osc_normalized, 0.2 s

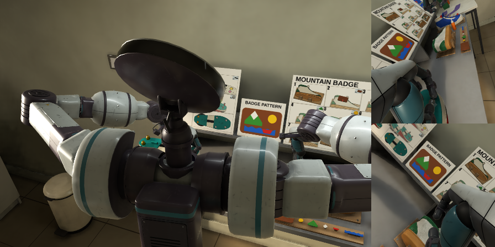R 508 -299 291, 1 -1 -100, 99 17 1, 9, tips 24 38 133, 26 79 135, 8 55 93. L 572 153 210, -1 -1 -100, -33 94 0, 1, tips 17 -42 134, 34 -70 136, 9 -56 86. Base. Camera -634 -244 1216, 79 26 -56, 24 -97 -10

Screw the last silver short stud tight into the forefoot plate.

[0.000, 0.000, 0.000, 0.000, 0.000, 0.000, 0.85, 0.000, 0.000, 0.000, 0.000, 0.000, 0.000, 0.000, 0.000, 0.000, 0.000, 0.000, 0.000, 0.000, 0.000, 0.000, 1.00, -0.013, 0.014, 0.007, 0.015, -0.015, 0.006, 0.000, 0.000, 0.000, 0.000, 0.000, 0.000]
